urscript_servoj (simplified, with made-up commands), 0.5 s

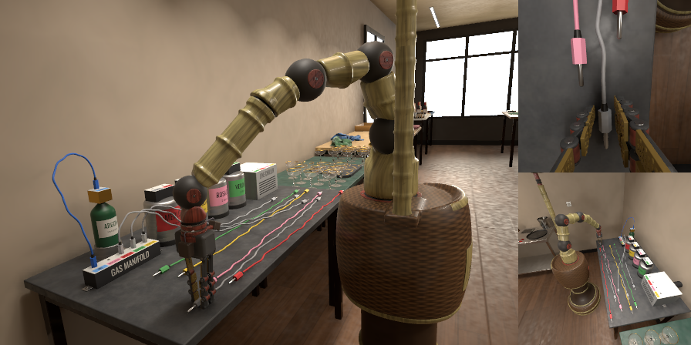R joints -53 19 71 43 0 47 -39, 410 509 781, 0 0 -100, -100 -3 0, 28. Torso joints 209. Base. Camera -141 1105 1265, 50 -84 -21, -87 -50 -6
servoj([-0.9281, 0.3259, 1.2405, 0.7472, 0.0026, 0.8177, -0.6745])
rq_move(201)
set_torso([0.209])
set_base([0.000, 0.000, 0.0000])

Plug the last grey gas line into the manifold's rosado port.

rq_move(255)
